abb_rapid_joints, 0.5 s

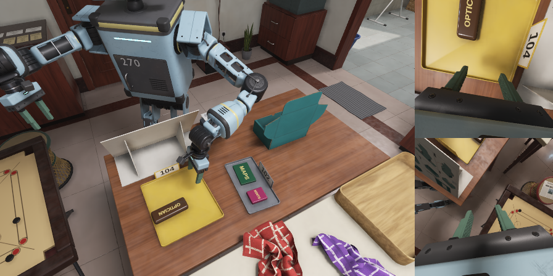R joints 93 31 -59 84 85 -100 -41, 540 -158 384, 12 26 -96, 99 0 12, 50. L joints 61 62 -68 100 73 -69 -14, 448 345 99, 13 -15 -98, -76 -65 0, 70. Torso joints 509. Base. Camera 976 546 916, -66 -17 -73, -24 97 -2
T_ROB_R: MoveAbsJ [92.8,31.2,-59.0,83.8,85.1,-100.2,-40.7], vmax, fine, tool0;
T_ROB_R: g_MoveTo 49.5;
T_ROB_L: MoveAbsJ [60.9,61.6,-68.3,99.6,73.2,-69.2,-13.8], vmax, fine, tool0;
T_ROB_L: g_MoveTo 69.7;
Set_torso [509.0];
Set_base [0.0,0.0,0.0];

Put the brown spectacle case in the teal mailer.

T_ROB_R: MoveAbsJ [92.7,31.2,-59.0,83.8,85.1,-100.2,-40.7], vmax, fine, tool0;
T_ROB_L: MoveAbsJ [68.2,39.9,-68.3,72.2,71.0,-72.3,-20.3], vmax, fine, tool0;
Set_base [-0.1,0.1,0.0];
